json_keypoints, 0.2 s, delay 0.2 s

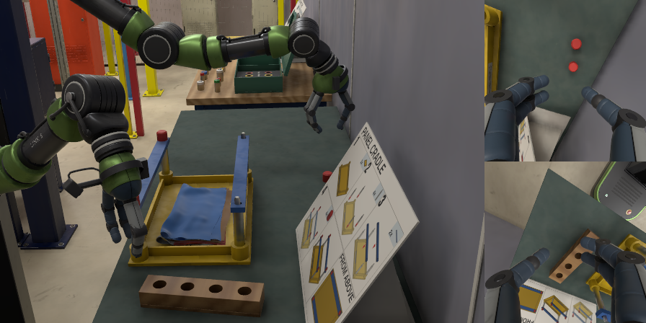R 421 -385 198, 0 0 -100, -59 81 0, 41, tips 0 -30 145, 12 29 147, -12 29 146. L 791 176 185, -2 0 -100, 96 28 -2, 44, tips 0 31 145, 12 -30 147, -12 -29 146. Base. Camera 671 -1145 668, -7 91 -40, 100 6 -4
{"right": {"points": [420.8, -385.1, 317.5, 439.4, -409.8, 197.6, 403.3, -360.1, 197.5], "thumb": [0.0, -29.9, 145.4], "index": [11.5, 28.6, 146.7], "middle": [-11.5, 28.7, 146.3]}, "left": {"points": [793.2, 176.6, 305.1, 821.6, 185.4, 184.5, 760.6, 167.4, 185.6], "thumb": [0.0, 31.1, 145.3], "index": [11.5, -29.9, 146.8], "middle": [-11.5, -29.5, 146.2]}, "base": [0.0, 0.0, 0.000]}

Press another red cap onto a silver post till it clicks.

{"right": {"points": [420.8, -385.1, 317.6, 439.5, -409.9, 197.6, 403.1, -359.8, 197.6], "thumb": [0.0, -29.4, 145.5], "index": [11.5, 29.0, 146.8], "middle": [-11.5, 28.8, 146.3]}, "left": {"points": [817.1, 174.7, 300.9, 847.1, 183.7, 180.8, 786.1, 166.3, 181.0], "index": [11.5, -29.8, 146.9], "middle": [-11.5, -28.8, 146.1]}}
